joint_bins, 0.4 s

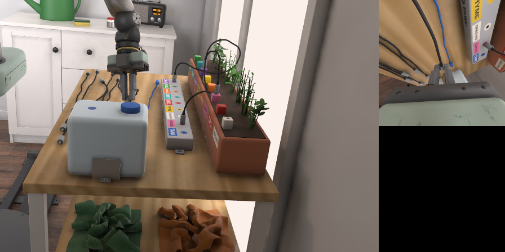R joints 9 34 7 118 -61 39 -18, 502 -134 89, 8 -49 -87, 91 -32 26, 13. Torso joints 516. Base. Camera 540 -1276 470, 12 92 -37, 99 -9 10

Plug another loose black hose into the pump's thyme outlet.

135 120 135 125 151 106 150 0 128 128 128 128
